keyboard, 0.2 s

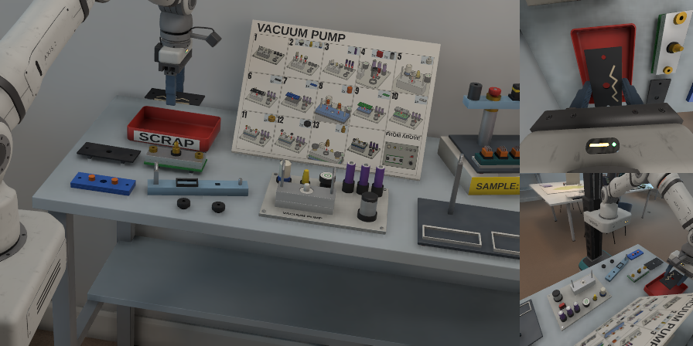R -136 760 1810, 1 100 0, -18 0 -98, 55. Base. Camera 863, 3 46 89, 100 -7 0

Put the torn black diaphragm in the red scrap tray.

> a1 f24 x10
